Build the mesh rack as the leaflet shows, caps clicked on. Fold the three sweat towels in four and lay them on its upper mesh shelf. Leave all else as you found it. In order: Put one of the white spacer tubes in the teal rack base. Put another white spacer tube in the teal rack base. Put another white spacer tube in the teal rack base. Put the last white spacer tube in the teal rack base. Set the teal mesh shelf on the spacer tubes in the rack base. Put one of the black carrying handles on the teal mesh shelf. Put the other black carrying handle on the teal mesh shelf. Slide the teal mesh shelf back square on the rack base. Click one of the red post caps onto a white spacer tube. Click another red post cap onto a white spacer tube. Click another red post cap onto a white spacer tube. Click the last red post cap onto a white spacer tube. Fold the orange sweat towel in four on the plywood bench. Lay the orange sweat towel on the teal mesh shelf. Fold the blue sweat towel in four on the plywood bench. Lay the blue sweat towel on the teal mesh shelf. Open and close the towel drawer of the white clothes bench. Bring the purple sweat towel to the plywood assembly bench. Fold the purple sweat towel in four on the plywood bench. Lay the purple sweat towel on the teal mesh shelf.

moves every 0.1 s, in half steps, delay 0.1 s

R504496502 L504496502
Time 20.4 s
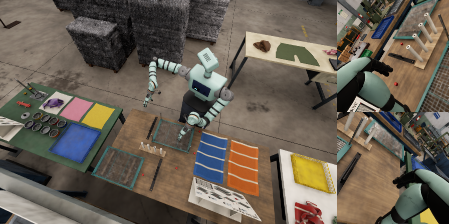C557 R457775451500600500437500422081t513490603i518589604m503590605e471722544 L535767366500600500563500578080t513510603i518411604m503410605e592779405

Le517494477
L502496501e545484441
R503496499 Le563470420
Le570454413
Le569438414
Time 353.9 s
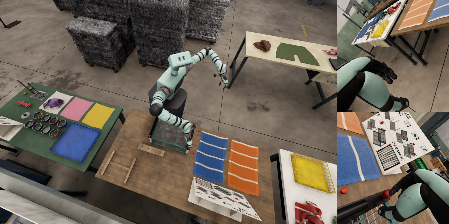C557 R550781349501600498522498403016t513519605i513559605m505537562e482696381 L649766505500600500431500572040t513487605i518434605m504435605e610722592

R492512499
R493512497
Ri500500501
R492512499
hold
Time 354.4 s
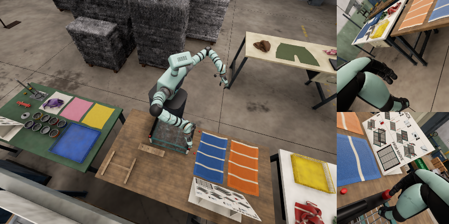C557 R550781349501600499522498403016t513519605i513558605m505537562e482696381 L649766505500600500431500572040t513487605i518434605m504435605e610722592

Ri500501501
hold
Ri500502501
Ri499502501
R493514497
R492514494
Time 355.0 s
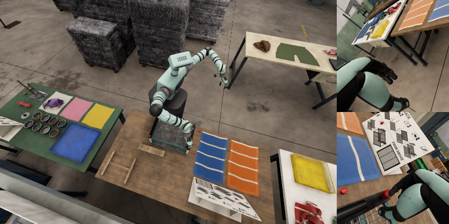C557 R549781349501600498522498403016t513519605i513558605m505537562e482696381 L649766505500600500431500572040t513487605i518434605m504435605e610722592

Ri499503501
Ri499504501
Ri499505501
Ri498506501
hold
Ri498506501
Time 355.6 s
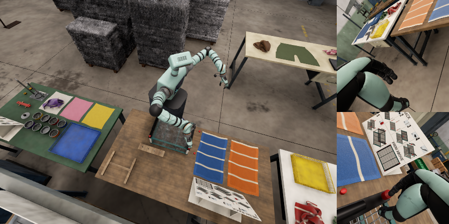C557 R549781348502600499523498403015t513519605i513557605m505537562e481696381 L649766505500600500431500572040t513487605i518434605m504435605e610722592

Ri498507502
hold
hold
R492518494i499506500
hold
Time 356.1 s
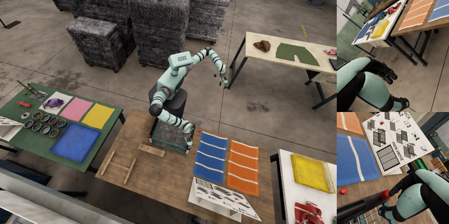C557 R549781348502600498523498403016t513519605i512559606m505537562e481696381 L649766505500600500431500572040t513487605i518434605m504435605e610722592

hold
Ri499507501
R493516497
Ri499508501
hold
Ri499508501
R493512497i499509501
R493506495
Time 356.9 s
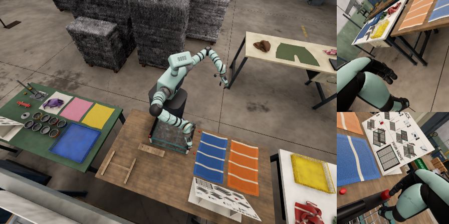C557 R549781348501600498522498403016t513519605i513559605m505537562e482696381 L649766505500600500431500572040t513487605i518434605m504435605e610722592

R493496495
R496488494
R503488488i500503501
R507494483i501495500
R508504486i501493500
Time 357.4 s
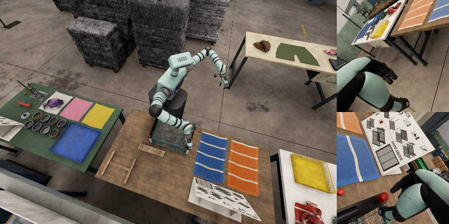C557 R550780345501600500522500402020t513519605i512567606m505537562e481696381 L649766504500600500431500572040t513487605i518434605m504435605e610722592

R506512492i500494499
R502514496
R498514499
R497510501
R497504501
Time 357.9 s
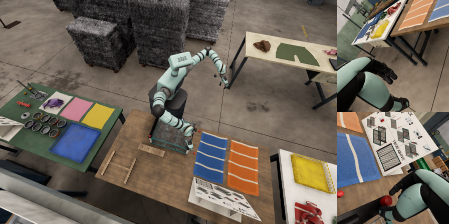C557 R551784344501600500522500402017t513519605i513560605m505537562e485696381 L649766504500600500431500572040t513487605i518434605m504435605e610722592

hold
hold
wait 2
R497500501
hold
R498498499
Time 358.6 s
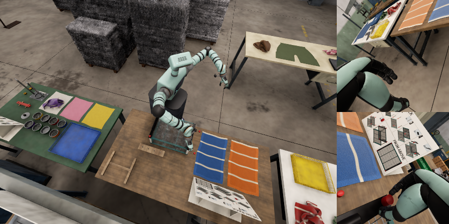C557 R551784344501600500522500402017t513519605i513560605m505537562e486696380 L649766504500600500431500572040t513487605i518434605m504435605e610722592

hold
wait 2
Rt500505500i500495500
hold
Rt499505500i500495500
Rt499505500i500495500
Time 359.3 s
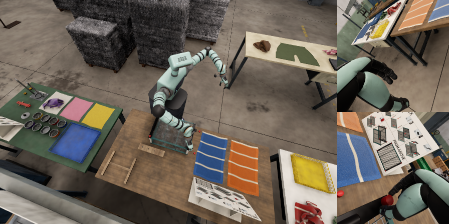C557 R551785343501600500522500402012t513522605i513557605m505537562e486696380 L649766504500600500431500572040t513487605i518434605m504435605e610722592

Rt500505500i501495500
Rt500505500i500498500
Rt500502499i500497499
Rt501506498i501493498m500500499
Rt501508497i502490497m500500497
hold
Rm500500497
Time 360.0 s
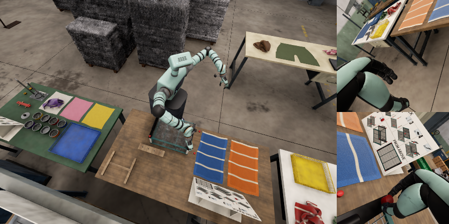C557 R551785343501600500522500402005t513527604i513553605m505537561e486696380 L649766504500600500431500572040t513487605i518434605m504435605e610722592

Rm500500497
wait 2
Rm500500497
hold
R498496504
Rt501508498m500500498
hold
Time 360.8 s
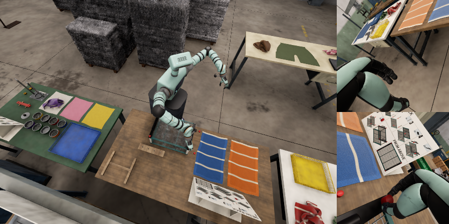C557 R551785343501600500522500402005t513527604i514553605m505537554e486696380 L649766504500600500431500572040t513487605i518434605m504435605e610722592

hold
R498494504
R498492504
hold
R498492504
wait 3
Rt500504499i500495499
R498494504t500501500i500500501
R498496504t500499500i500501500
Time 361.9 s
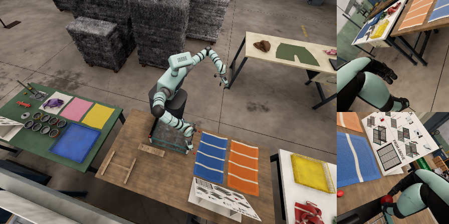C557 R551784343501600500522500402006t513527604i513554606m505537553e486696380 L649766504500600500431500572040t513487605i518434605m504435605e610722592

Rt500498500i500501500
Rt500497500i500501499
Rt500497500i500502499
Rt500491500i500508499m500500503
Rm500500505
Ri500504500m500500505
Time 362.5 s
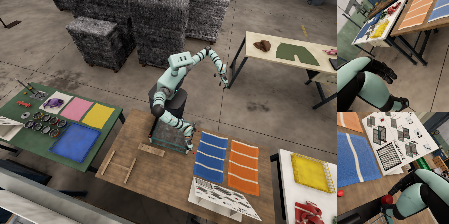C557 R551784344501600500522500402013t513523605i513558605m505537554e486696380 L649766504500600500431500572040t513487605i518434605m504435605e610722592

Rt500497500m500500505
R498494499m500500504
R498484499m500500503
R497468501m500500502
R496452505500498500500e471498503
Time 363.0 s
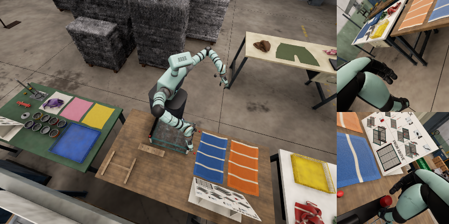C557 R551783343501600500522500402021t513516605i513563605m505537561e485696381 L649766504500600500431500572040t513487605i518434605m504435605e610722592

R492440509500494500500e456504501
R483438519500488500500e438518497
R476440526500482500500e421544490
R474444530500480500500e415600474
R477448534500478500500e432640466
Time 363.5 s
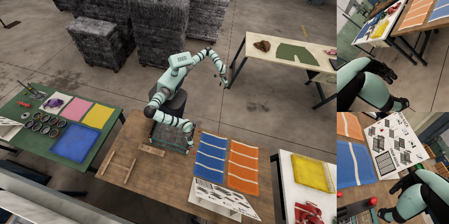C557 R548768347501600500531500405021t513516605i513563605m505537562e469701380 L649766504500600500431500573040t513487605i518434605m504435605e610722592

R479458528499480502500e459616478
R480466522499484502500
R487474516499490502500
R491482511
R495490507500498500500
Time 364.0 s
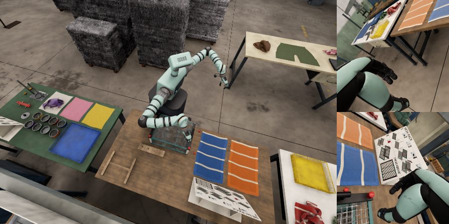C557 R543758353501600500546499411021t513516605i513563605m505537562e458727375 L649766504500600500431500572040t513487605i518434605m504435605e610722592

R497496503
hold
hold
B500500499
B501501495
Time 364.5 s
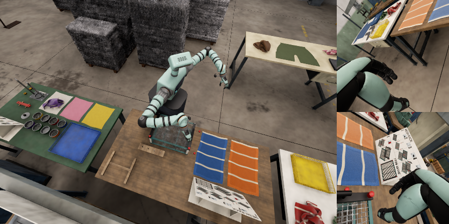C557 R543757354501600500547499412021t513516605i513563605m505537562e458728375 L649766504500600500431500572040t513487605i518434605m504435605e610722592

B501503488
B502505481
B504507473
B505509466
B505511459
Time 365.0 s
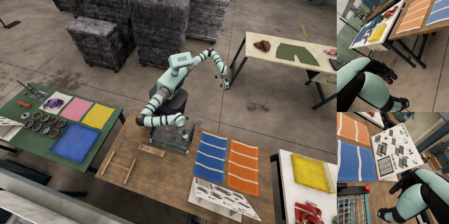C557 R536757354501600500542499409021t513516605i513563605m505537562e452728380 L651766497500600500435500576040t513487605i518434605m504435605e617722587

R499496502 B506512453
B507513447
B508515442
B509516436
B509517432
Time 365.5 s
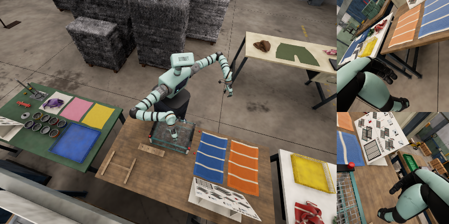C557 R514757355501600500523499403021t513516605i513563605m505537562e437728397 L654766475500600500451500587040t513487605i518434605m504435605e639722569

B510518428
B510519425
B510520422
B511520420
B512520420
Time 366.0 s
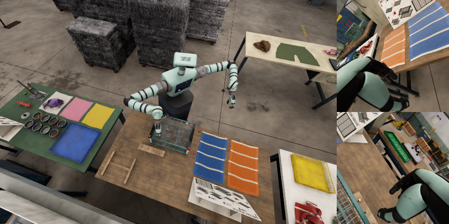C557 R484757365501600499495499400021t513516605i513563605m505537562e421728427 L652766440500600500478500597040t513487605i518434605m504435605e663722535

B511520419
B511520419
B511520420
B511520422
B511519424
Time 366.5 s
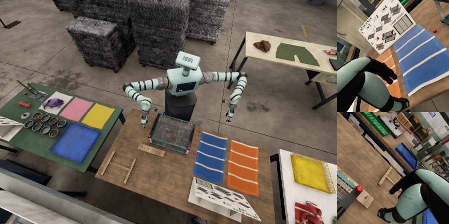C557 R455757386500600499464499407021t513516605i513563605m505537562e414728464 L638766405500600500509500600040t513487605i518434605m504435605e678722492

B510518427
B509518431
B509517435
B508515440
B507514445
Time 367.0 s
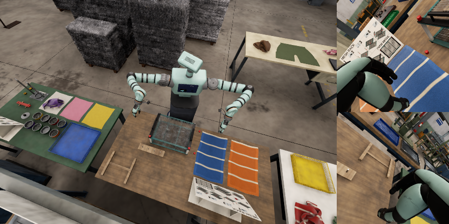C557 R436757410500600499440499420021t513516605i513563605m505537562e418728496 L617766378500600500536500593040t513487605i518434605m504435605e680722451

B507513450
B506511457
B505509464
B504507471
B503506477
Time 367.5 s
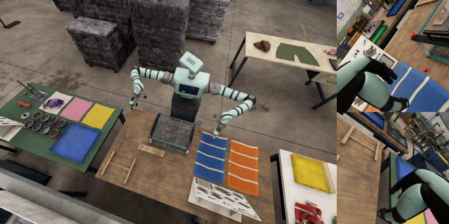C557 R427757429500600499427499432021t513516605i513563605m505537562e425728517 L599766365500600500552500585040t513487605i518434605m504435605e674722425

B501504485
B500502493
hold
hold
hold
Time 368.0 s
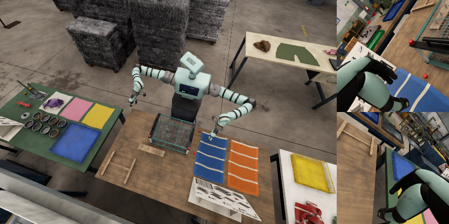C557 R425757435500600499423499436021t513516605i513563605m505537562e428728522 L594766362500600500557500582040t513487605i518434605m504435605e672722418

hold
hold
hold
hold
Lt500501500i500499500m500501500
Lt500506501i499492501m500510496
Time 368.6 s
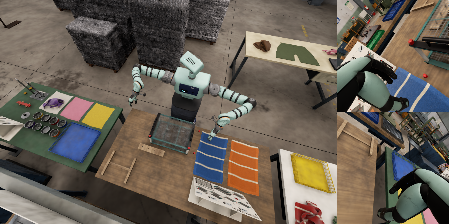C557 R425757435500600499423499436021t513516605i513563605m505537562e428728522 L594766362500600500557500582040t513487605i518434605m504435605e672722418

Lt500515501i497487501m500524480
Lt501517500i496481499m501527465
Lt500517497i496487498m502517467
Li498490497m501506477
Lm500501491
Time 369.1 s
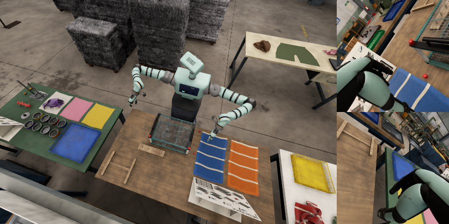C557 R425757435500600499423499436021t513516605i513563605m505537562e428728522 L594766362500600500557500582055t513506604i513415605m505463570e672722418

Lm500500495
hold
hold
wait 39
L493504495500504500500t500489502i499511502
L485512485500508500500t500484502i499517502
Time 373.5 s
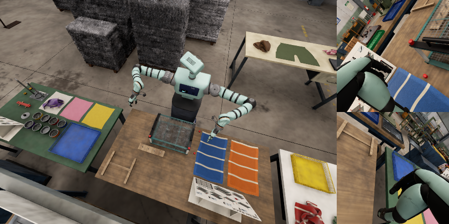C557 R425757435500600499423499436021t513516605i513563605m505537562e428728522 L594766362500600500557500582060t512510603i513411604m505463562e672722418

L474522474500510500500t500484501i500517501
L464528463500514500500t500488500i500512500
L459532458498518499500t500489500i500511500
L457536458497518501500t500492500
L457536458499518502500t500494500
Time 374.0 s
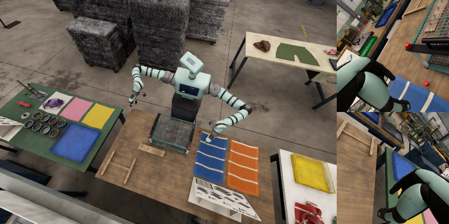C557 R425757434500600499423499436021t513516605i513563605m505537562e428728522 L585774352501600500568499574028t512489605i512434605m505463562e665730408

L460538461499518502500t500501500
L464548467497516501500t500497500i500504500
L471556477498512499500t500496500
L480564491498508499500
L487568501497504501500t501494499i501506499
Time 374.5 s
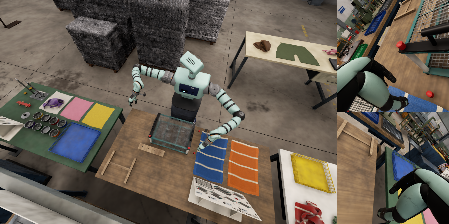C557 R425757435500600499423499436021t513516605i513563605m505537562e428728522 L575789343501600501577499563020t513484605i513439605m505463562e653742400

L491570505499502502500t501488497i501513497m500500497
L493570506500502500500t500499500i500499500m500500501
L491570505m500500501
L492568503
L494558504
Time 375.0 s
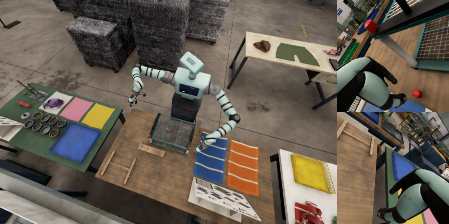C557 R425757435500600499423499436021t513516605i513563605m505537562e428728522 L571809343500600501579499562015t513480604i513441605m505463562e649753399

L497546503497502501500
L498532504t500501500
L501518503
hold
hold
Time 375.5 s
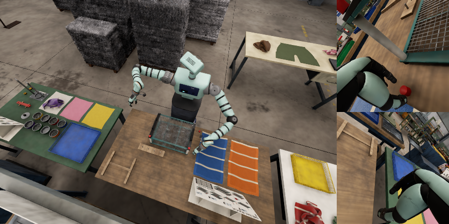C557 R425757435500600499423499436021t513516605i513563605m505537562e428728522 L570820344500600500579500561017t513481604i513440605m505463562e647760400

hold
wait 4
L502500501t500498500i500501500
L502506501t501492499i501507499m500500499
L502512501t500498500i500502500m501500500
L502514501t501492498i501508498m500500499
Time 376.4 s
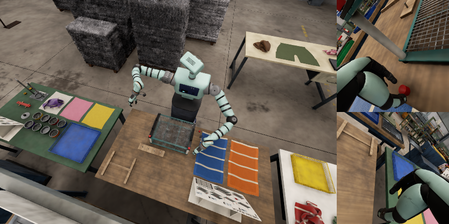C557 R425757435500600499423499436021t513516605i513563605m505537562e428728522 L571821344500600500579500561012t513478604i513443605m505463562e647761401

L500514500t499503500i499498500m500500501
L500512500
L501508503i499496501
L501504503t500502501
hold
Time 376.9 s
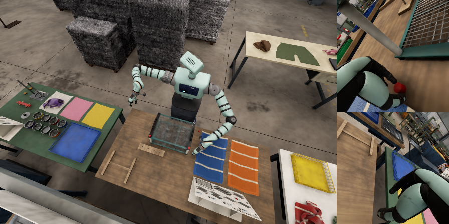C557 R425757435500600499423499436021t513516605i513563605m505537562e428728522 L570825343500600500579500561014t512479604i513442605m505463563e646763401

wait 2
Lt500496500i500502500
Lt500494500i500504500
Lt500494500i500504500
Lt500495500i500505500
Lt500495500i500505500
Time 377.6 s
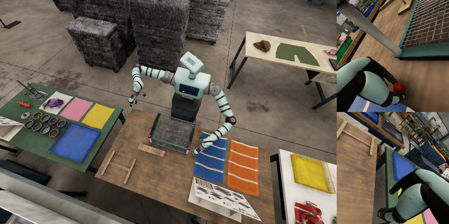C557 R425757435500600499423500436021t513516605i513563605m505537562e428728522 L570825343500600500579500561007t513474605i513445605m505463563e646763401

Lt500498499i500501499
Lt501494498i501505498m500500499
Lt501490497i502509497m500500497
Lt501489496i502510497
Lt501490497m500500497
Lm500500497
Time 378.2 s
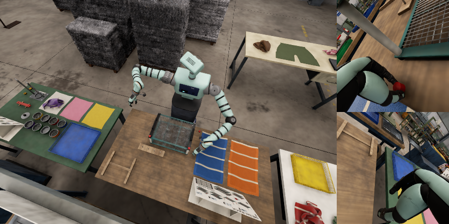C557 R425757435500600499423500436021t513516605i513563605m505537562e428728522 L570825343500600500579500561004t513472604i514447605m505463561e646763401

Li501510497
Lm500500497
L502496501
L504484502
L506466502m500500498
L506444501
